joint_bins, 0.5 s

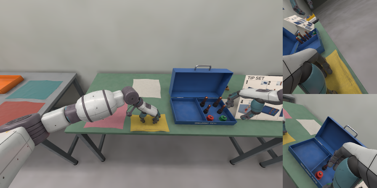R joints 138 102 -118 124 -101 52 -172, 529 -485 212, 0 0 -100, 95 30 0, 55, tips 21 20 153, 30 95 154, 6 96 155. L joints 76 34 -74 105 76 -58 -29, 588 -52 21, 1 0 -100, 0 100 0, 50, tips 21 -21 153, 30 -92 154, 6 -91 154. Torso joints 480. Base. Head 0 44. Camera 197 0 647, 72 0 -69, 0 -100 0

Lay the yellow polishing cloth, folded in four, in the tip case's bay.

128 128 128 128 128 128 128 119 128 128 128 128 128 128 128 128 128 128 128 128 128 128 128 128 74 128 124 128 128 133 128 128 134 128 128 128 128 128 128 128
